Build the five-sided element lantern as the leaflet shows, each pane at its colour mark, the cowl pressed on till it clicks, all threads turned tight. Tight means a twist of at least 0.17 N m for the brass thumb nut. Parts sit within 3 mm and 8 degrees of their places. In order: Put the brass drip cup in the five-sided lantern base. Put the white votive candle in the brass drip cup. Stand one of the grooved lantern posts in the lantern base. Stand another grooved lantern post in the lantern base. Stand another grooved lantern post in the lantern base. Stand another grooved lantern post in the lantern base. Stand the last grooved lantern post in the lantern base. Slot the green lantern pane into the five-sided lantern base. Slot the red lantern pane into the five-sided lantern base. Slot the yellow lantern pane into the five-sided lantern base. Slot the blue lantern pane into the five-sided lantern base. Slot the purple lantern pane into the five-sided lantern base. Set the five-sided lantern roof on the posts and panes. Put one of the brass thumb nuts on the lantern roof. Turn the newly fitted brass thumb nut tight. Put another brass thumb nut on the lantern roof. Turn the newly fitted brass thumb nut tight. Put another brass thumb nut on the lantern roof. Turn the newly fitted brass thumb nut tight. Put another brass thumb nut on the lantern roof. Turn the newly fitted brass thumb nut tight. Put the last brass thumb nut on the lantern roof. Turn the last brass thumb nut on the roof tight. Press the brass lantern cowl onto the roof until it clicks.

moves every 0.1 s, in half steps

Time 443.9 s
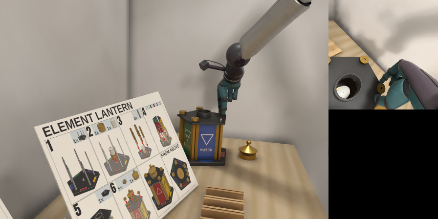C515 R555572516500600500502500600018t513520625i518563627m507545571r490542564l479541557e600460439

Rt486505500i513495500
Rt487507500i511494500
Rt495508499i505493499
Rt502509499i498491498
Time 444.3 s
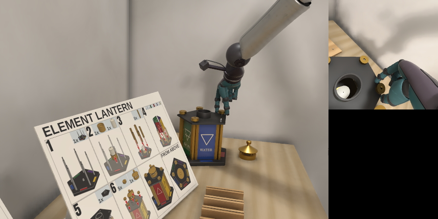C515 R555572516500600500502500600007t500528624i530556627m507545571r490542564l479541557e600460439

Rt508510499i494489497
Rt509506500i494491498
hold
Rt508505499i495493497
